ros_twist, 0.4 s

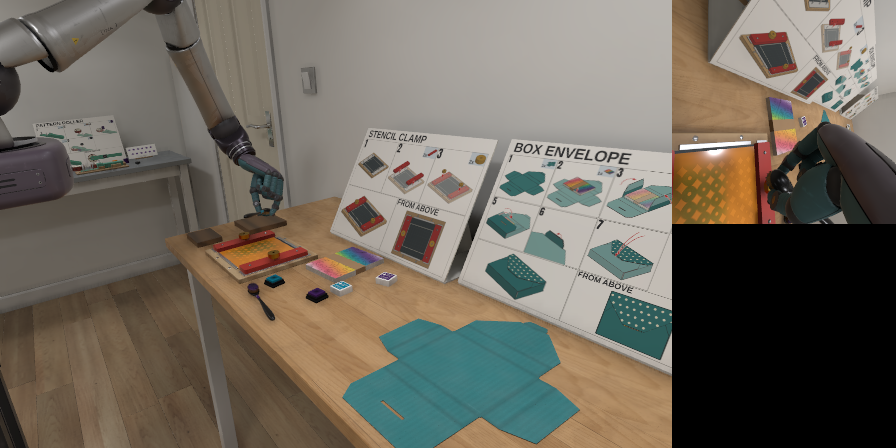R 541 68 114, -31 -31 -90, 72 -69 -1, 7, tips 15 30 125, 15 61 126, 6 44 69, -10 40 61, -21 39 55. Base. Camera 119 -914 419, 50 80 -32, 83 -55 -8

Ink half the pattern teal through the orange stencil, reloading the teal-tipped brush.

twist: {linear: {x: 0.025, y: 0.029, z: -0.055}, angular: {x: 0.48, y: -0.46, z: 0.07}}
gripper: {position: 0.000}
thumb: {thumb_x: 0.000, thumb_y: 0.000, thumb_z: 0.000}
index: {index_x: 0.000, index_y: 0.000, index_z: 0.000}
middle: {middle_x: 0.000, middle_y: 0.000, middle_z: -0.007}
ring: {ring_x: -0.001, ring_y: 0.001, ring_z: -0.003}
little: {little_x: -0.001, little_y: 0.002, little_z: -0.005}
cmd_vel: {linear: {x: 0.000, y: 0.000}, angular: {z: 0.000}}
